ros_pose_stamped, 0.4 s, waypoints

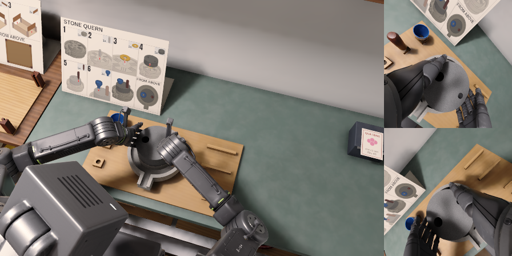R 534 43 162, 26 83 -49, 41 -56 -72, 25, tips 47 87 63, 22 120 81, 3 129 86, -14 122 81, -32 102 73. L 534 56 163, 22 -86 -46, -45 -51 73, 25, tips 47 -87 63, 22 -121 81, 4 -127 88, -15 -122 81, -33 -101 73. Base. Camera -14 -215 1219, 50 13 -85, 28 -96 2
right_pose: {position: {x: 0.5337, y: 0.0427, z: 0.1624}, orientation: {x: -0.854, y: -0.125, z: -0.221, w: 0.453}}
right_gripper: {position: 0.0250}
right_thumb: {thumb_x: 0.0467, thumb_y: 0.0871, thumb_z: 0.0626}
right_index: {index_x: 0.0225, index_y: 0.1205, index_z: 0.0812}
right_middle: {middle_x: 0.0031, middle_y: 0.1288, middle_z: 0.0862}
right_ring: {ring_x: -0.0138, ring_y: 0.1222, ring_z: 0.0812}
right_little: {little_x: -0.0322, little_y: 0.1020, little_z: 0.0731}
left_pose: {position: {x: 0.5335, y: 0.0563, z: 0.1635}, orientation: {x: 0.841, y: -0.145, z: 0.215, w: 0.474}}
left_gripper: {position: 0.0245}
left_thumb: {thumb_x: 0.0465, thumb_y: -0.0870, thumb_z: 0.0626}
left_index: {index_x: 0.0223, index_y: -0.1208, index_z: 0.0810}
left_middle: {middle_x: 0.0041, middle_y: -0.1273, middle_z: 0.0876}
left_ring: {ring_x: -0.0145, ring_y: -0.1224, ring_z: 0.0810}
left_little: {little_x: -0.0328, little_y: -0.1014, little_z: 0.0733}
base: {forward: 0.0000, left: 0.0000, turn_left: 0.000}

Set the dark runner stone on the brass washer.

right_pose: {position: {x: 0.5345, y: 0.0307, z: 0.1599}, orientation: {x: -0.837, y: -0.122, z: -0.224, w: 0.483}}
right_gripper: {position: 0.0213}
right_thumb: {thumb_x: 0.0467, thumb_y: 0.0870, thumb_z: 0.0626}
right_index: {index_x: 0.0225, index_y: 0.1204, index_z: 0.0812}
right_middle: {middle_x: -0.0010, middle_y: 0.1217, middle_z: 0.0934}
right_ring: {ring_x: -0.0119, ring_y: 0.0951, ring_z: 0.1005}
right_little: {little_x: -0.0276, little_y: 0.0888, little_z: 0.0835}
left_pose: {position: {x: 0.5358, y: 0.0679, z: 0.1610}, orientation: {x: 0.821, y: -0.139, z: 0.217, w: 0.509}}
left_gripper: {position: 0.0196}
left_thumb: {thumb_x: 0.0466, thumb_y: -0.0869, thumb_z: 0.0626}
left_index: {index_x: 0.0224, index_y: -0.1208, index_z: 0.0811}
left_middle: {middle_x: -0.0017, middle_y: -0.1176, middle_z: 0.0957}
left_ring: {ring_x: -0.0131, ring_y: -0.0954, ring_z: 0.1011}
left_little: {little_x: -0.0262, little_y: -0.0900, little_z: 0.0836}
